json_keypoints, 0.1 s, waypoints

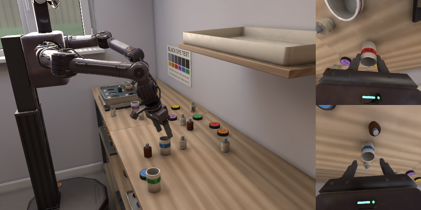R 515 -601 103, 32 11 -94, -32 95 0, 68. L 610 -98 75, 30 -15 -94, 45 90 0, 46. Base. Camera 246 -1588 587, 23 91 -33, 96 -26 -6
{"right": {"points": [477.1, -614.4, 215.9, 529.2, -642.9, 102.7, 501.0, -559.5, 102.9]}, "left": {"points": [573.9, -79.4, 188.1, 625.0, -68.2, 75.1, 595.6, -127.4, 75.3]}, "base": [0.0, 0.0, 0.000]}

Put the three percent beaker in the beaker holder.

{"right": {"points": [476.8, -614.0, 216.3, 528.9, -642.6, 103.1, 500.8, -559.2, 103.4]}, "left": {"points": [555.3, -39.5, 228.6, 606.2, -27.6, 115.9, 578.2, -85.4, 115.4]}, "base": [0.1, 0.1, 0.000]}
